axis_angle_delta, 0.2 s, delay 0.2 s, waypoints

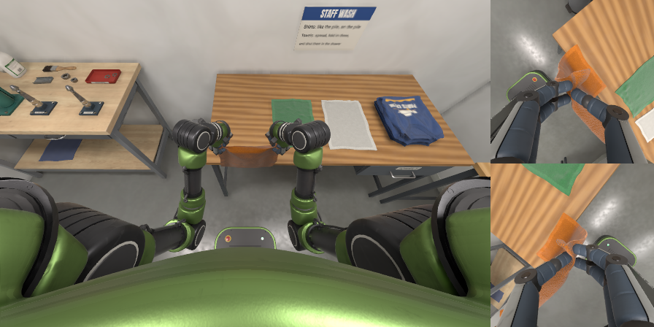R 458 -120 1110, 24 0 -97, -71 -68 -18, 1, tips 0 -9 143, 12 9 145, -12 8 144. L 458 88 1111, 24 0 -97, 71 -69 17, 0, tips 0 7 142, 12 -8 144, -12 -9 144. Base. Head 0 63. Camera 100 0 1663, 45 0 -89, 0 -100 0

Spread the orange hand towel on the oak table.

right position: -0.3 0.0 0.1; rotation: -0.10 -0.31 -0.95 0.4; gripper: 0.0; thumb: 0.0 1.8 -0.9; index: 0.0 -1.4 -0.6; middle: 0.0 -1.4 -0.6
left position: -0.3 0.0 0.1; rotation: -0.11 0.89 -0.43 0.1; thumb: 0.0 -1.7 -0.9; index: 0.0 1.4 -0.6; middle: 0.0 1.4 -0.6
base: 0.0 0.0 0.0
head: -0.4 0.1
